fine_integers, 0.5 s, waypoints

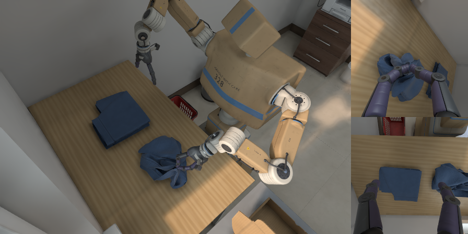R 360 -317 311, 0 0 -100, 0 100 0, 126, tips 0 -74 146, 0 74 147. L 497 121 177, 56 -33 -76, 41 -69 60, 0, tips 0 7 143, 0 -5 144. Base. Camera 833 445 1157, -40 -44 -80, -78 63 4
36020,-31746,31055,-6,-31393,-18,12610,0,-7439,14612,0,7363,14674,49745,12098,17736,24090,8028,6196,0,0,659,14294,0,-482,14420,0,0,0

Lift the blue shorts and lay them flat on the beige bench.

36029,-31806,31000,-8,-31404,-7,12610,0,-7436,14613,0,7360,14675,46820,13895,23531,21570,10162,4864,0,0,-1798,12658,0,3455,11146,15,-10,-4
